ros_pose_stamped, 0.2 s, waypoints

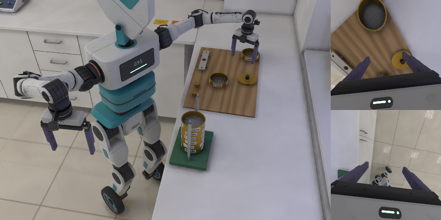R 398 -501 353, 0 0 -100, -79 -62 0, 128. L 268 671 102, 0 -1 -100, 99 13 0, 122. Base. Camera 1216 -794 1265, -55 49 -68, 68 73 -3
right_pose: {position: {x: 0.3975, y: -0.5012, z: 0.3528}, orientation: {x: -0.899, y: 0.438, z: -0.001, w: 0.001}}
right_gripper: {position: 0.1280}
left_pose: {position: {x: 0.2684, y: 0.6707, z: 0.1023}, orientation: {x: 0.660, y: 0.751, z: -0.004, w: 0.003}}
left_gripper: {position: 0.1215}
base: {forward: 0.0000, left: 0.0000, turn_left: 0.000}

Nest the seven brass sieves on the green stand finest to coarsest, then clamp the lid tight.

right_pose: {position: {x: 0.3977, y: -0.5012, z: 0.3528}, orientation: {x: -0.901, y: 0.434, z: 0.002, w: 0.001}}
left_pose: {position: {x: 0.2524, y: 0.7267, z: 0.1023}, orientation: {x: 0.660, y: 0.751, z: 0.001, w: -0.001}}
